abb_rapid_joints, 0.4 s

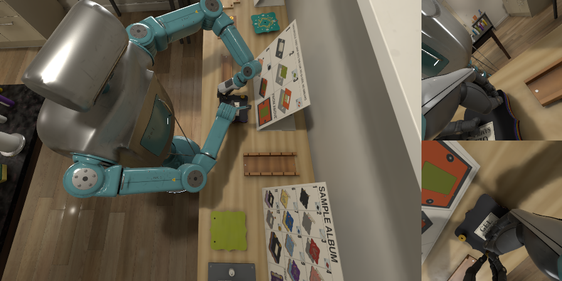R joints 65 -9 -83 72 -116 62 -16, 398 239 881, -5 92 -39, 2 -39 -92, 5, tips 15 37 125, 21 57 125, 4 57 126. L joints 84 55 -101 96 113 -88 -122, 353 289 866, -1 1 -100, 93 35 0, 0, tips 25 -40 122, 23 -58 123, 6 -50 121. Torso joints 317. Base. Camera 439 -230 1718, -12 30 -95, 98 20 -6
T_ROB_R: MoveAbsJ [65.0,-8.7,-83.1,72.4,-115.6,62.1,-15.9], vmax, fine, tool0;
T_ROB_R: g_MoveTo 4.6;
T_ROB_R: Set_thumb [15.2,37.2,124.6];
T_ROB_R: Set_index [21.0,56.5,125.4];
T_ROB_R: Set_middle [4.4,57.1,125.5];
T_ROB_L: MoveAbsJ [83.5,54.6,-101.5,95.6,112.6,-87.7,-122.3], vmax, fine, tool0;
T_ROB_L: g_MoveTo 0.0;
T_ROB_L: Set_thumb [25.1,-40.3,122.2];
T_ROB_L: Set_index [22.6,-57.6,123.4];
T_ROB_L: Set_middle [5.7,-49.9,120.7];
Set_torso [316.6];
Set_base [0.0,0.0,0.0];

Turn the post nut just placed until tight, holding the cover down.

T_ROB_R: MoveAbsJ [63.5,-8.0,-83.4,71.9,-116.0,59.8,-17.1], vmax, fine, tool0;
T_ROB_R: g_MoveTo 12.3;
T_ROB_R: Set_thumb [15.3,36.5,124.7];
T_ROB_R: Set_index [21.0,56.7,125.4];
T_ROB_R: Set_middle [3.3,71.9,128.4];
T_ROB_L: MoveAbsJ [82.8,54.1,-101.8,94.9,111.6,-87.2,-123.9], vmax, fine, tool0;
T_ROB_L: Set_thumb [16.4,-47.1,119.8];
T_ROB_L: Set_index [23.0,-54.4,123.6];
T_ROB_L: Set_middle [5.6,-53.2,122.6];
Set_torso [315.4];
Set_base [0.0,0.1,0.0];
